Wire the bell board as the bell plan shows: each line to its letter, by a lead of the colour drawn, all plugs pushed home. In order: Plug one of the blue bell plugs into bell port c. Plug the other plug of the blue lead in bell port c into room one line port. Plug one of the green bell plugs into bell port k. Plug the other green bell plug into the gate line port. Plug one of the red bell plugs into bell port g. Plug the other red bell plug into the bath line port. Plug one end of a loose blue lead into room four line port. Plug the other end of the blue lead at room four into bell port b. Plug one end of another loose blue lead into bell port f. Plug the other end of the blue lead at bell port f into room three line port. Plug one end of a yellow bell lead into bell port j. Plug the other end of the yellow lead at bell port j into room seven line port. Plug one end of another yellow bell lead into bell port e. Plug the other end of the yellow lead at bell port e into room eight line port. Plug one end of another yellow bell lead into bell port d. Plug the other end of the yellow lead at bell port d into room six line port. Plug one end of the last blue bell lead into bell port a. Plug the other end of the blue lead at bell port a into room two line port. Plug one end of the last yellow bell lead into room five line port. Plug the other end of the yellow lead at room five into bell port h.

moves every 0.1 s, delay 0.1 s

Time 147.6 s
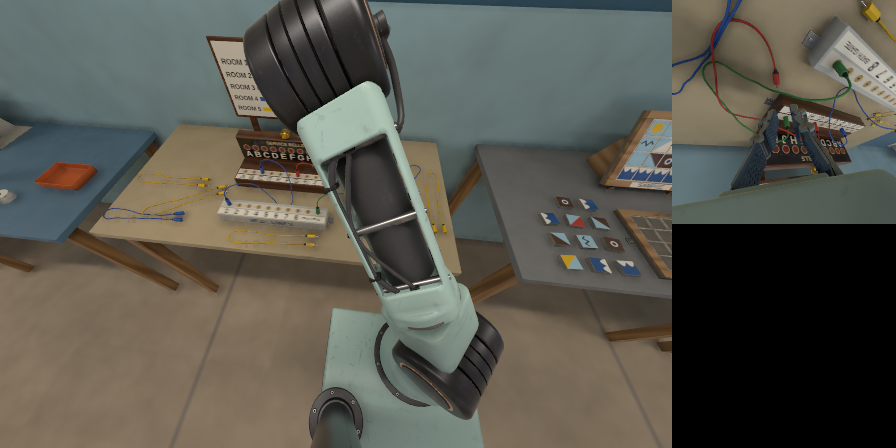C557 R505641391467583545419499442023e498519308

R500510499
hold
hold
hold
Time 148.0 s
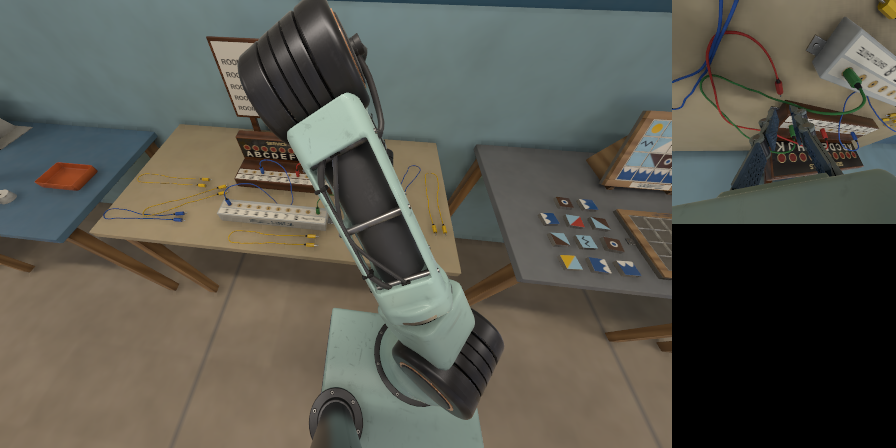C557 R506647391470582548416500446023e495523311

hold
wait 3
R500507500500501501500
R499515500501501501500
R499522500
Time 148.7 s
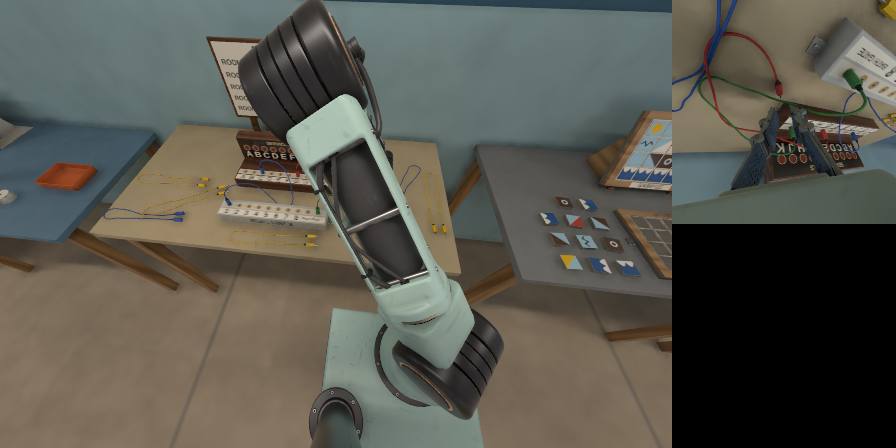C556 R506649391469582549415500447023e494523311

R500524500501501500500
R500521500
R500516500
R500513500
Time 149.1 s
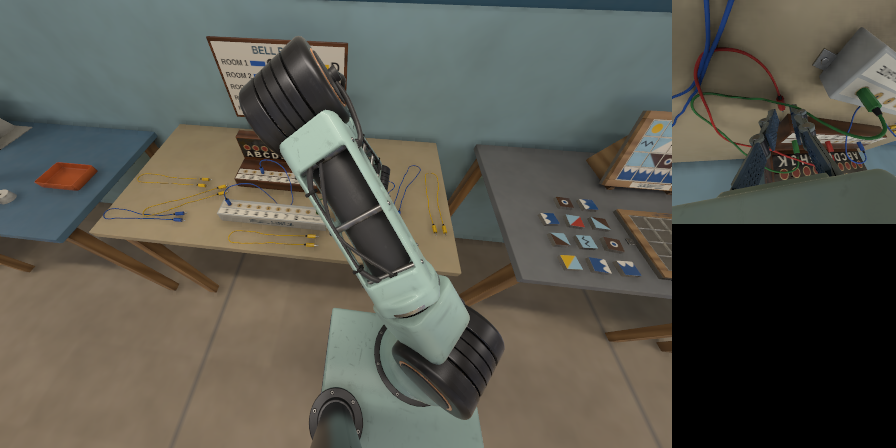C557 R505658391470581550415500448023e491531316

R500512500
R500507500
R500502500
hold
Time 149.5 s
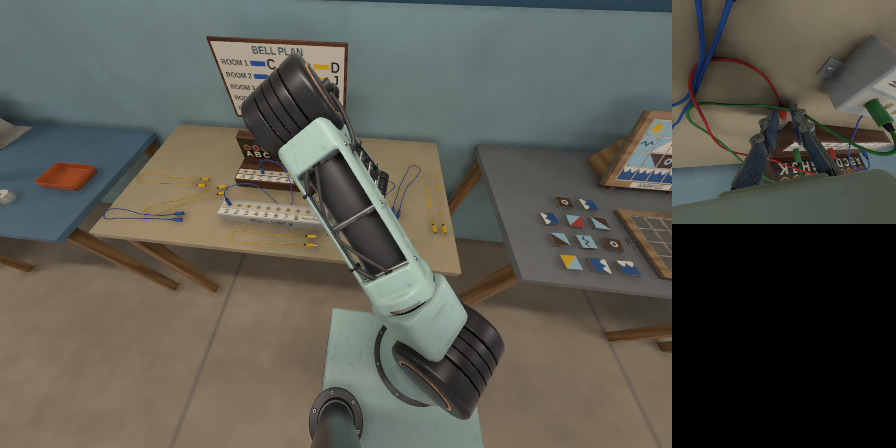C557 R505662392470581550415500448023e489536319

R500500499500500500477
hold
R500500500
hold
hold
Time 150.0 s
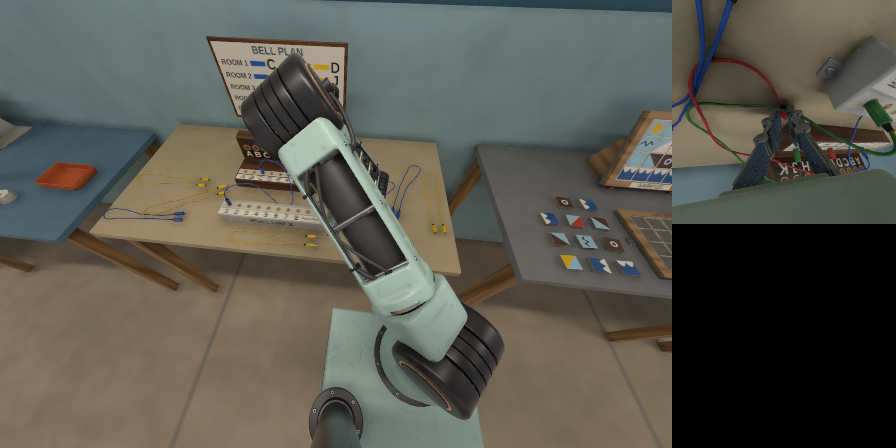C557 R505662391470581550415500448014e489536319

hold
hold
hold
Re508495502
Re522487506
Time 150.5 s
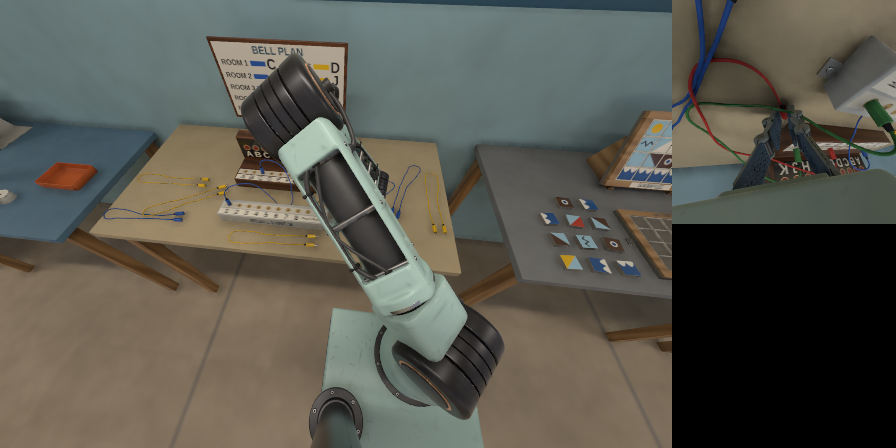C557 R505662391470581550415500448013e489536319

Re532483508
Re536483509
R500500500e535485508
Re535488507
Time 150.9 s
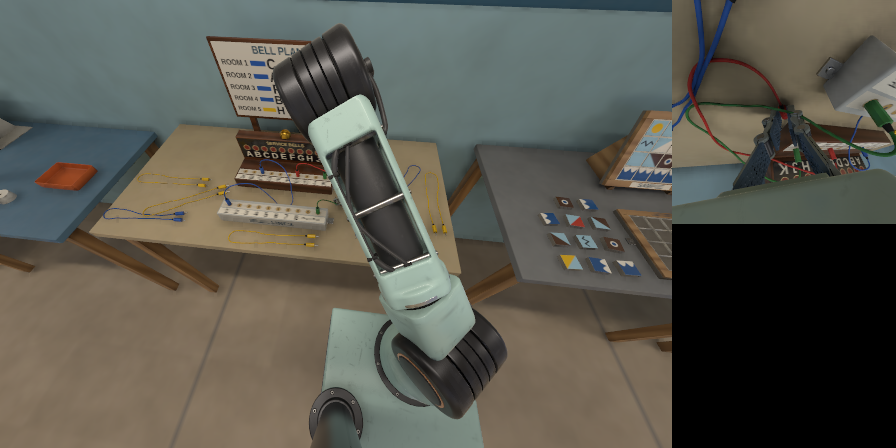C557 R505662391470581550415501448013e500529322

Re534490506
Re533492506
R499499500e532494506
Re530495505
